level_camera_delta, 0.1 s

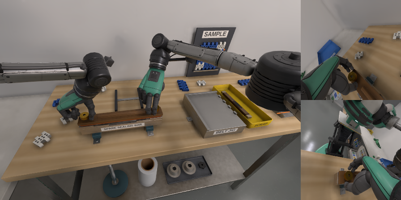R 25 343 379, -1 100 -1, -32 -1 -95, 38, tips 15 20 124, 24 73 125, 6 73 125, -10 40 66, -21 39 60. L -220 347 330, 1 100 3, 99 0 -16, 39, tips 15 -20 124, 23 -74 126, 6 -74 125, -10 -40 66, -22 -39 59. Base. Head -12 31. Camera 1293, 2 63 77, 100 -3 0

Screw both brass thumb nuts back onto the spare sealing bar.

R501500500500490499501t500499500m500500500r500501500l500500500 L501499499499489501500t500500500i500500500m500499500r500500500l500500500 B500500500
